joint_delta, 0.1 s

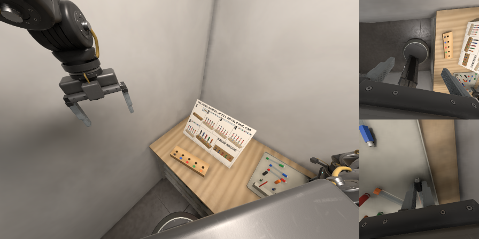R joints 18 72 -89 31 -25 38 46, 152 -834 26, 0 0 -100, 47 -89 0, 15. L joints 138 18 -110 110 -68 46 -163, 431 118 543, -9 -2 -100, 25 -97 0, 110. Torso joints 895. Base. Camera 129 -21 792, 67 -17 -72, -24 -97 0

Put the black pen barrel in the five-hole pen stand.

R496560531637492423485492 L500500500500500500499500 B500500500
